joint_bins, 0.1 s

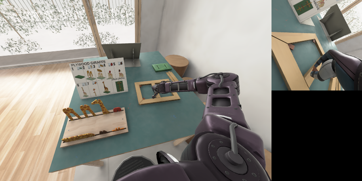R joints 80 67 -118 95 28 -38 65, 501 -384 863, 1 -26 -97, 100 1 1, 5, tips 13 27 105, 13 54 106, 5 37 59, -8 34 53, -18 33 47. Torso joints 723. Base. Head -24 48. Camera 122 -35 1443, 61 -27 -75, -41 -91 0

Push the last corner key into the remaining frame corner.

126 127 131 125 130 120 136 0 128 128 128 128 128 128 128 128 128 128 128 128 128 128 128 128 128 128 128 128 128
